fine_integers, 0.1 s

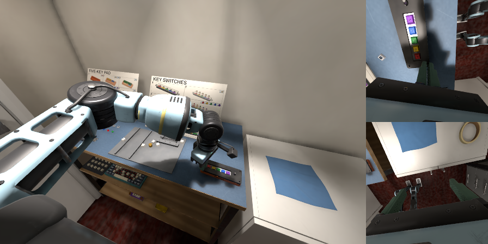R 414 -377 202, 0 0 -100, 0 -100 0, 110. L 491 43 37, 0 0 -100, -92 40 0, 5. Base. Camera 194 28 472, 76 25 -60, 32 -95 0
41444,-37730,20164,31415,-16,33,11000,49112,4284,3724,-17159,26258,34,467,0,0,0

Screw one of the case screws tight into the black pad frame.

41459,-37751,20042,31413,-11,5,11000,49111,4193,3533,-10570,29537,-48,0,-16,9,-1
